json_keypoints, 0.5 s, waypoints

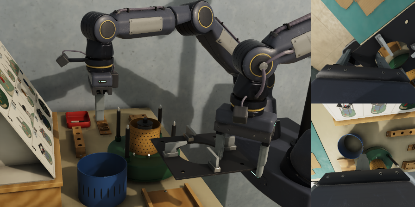R 611 -19 198, 0 0 -100, -1 -100 0, 0. L 358 253 181, -1 0 -100, 72 -69 0, 75. Base. Camera 720 825 546, -27 -90 -35, -96 27 5
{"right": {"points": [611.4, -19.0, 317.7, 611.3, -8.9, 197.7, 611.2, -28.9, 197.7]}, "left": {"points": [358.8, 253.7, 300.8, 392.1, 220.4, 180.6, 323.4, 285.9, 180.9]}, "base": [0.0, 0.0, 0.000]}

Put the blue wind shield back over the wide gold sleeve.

{"right": {"points": [611.1, -18.1, 247.5, 611.2, 0.1, 127.5, 611.0, -35.9, 127.4]}, "left": {"points": [357.6, 254.8, 301.9, 388.2, 224.1, 182.3, 326.7, 282.8, 181.6]}}
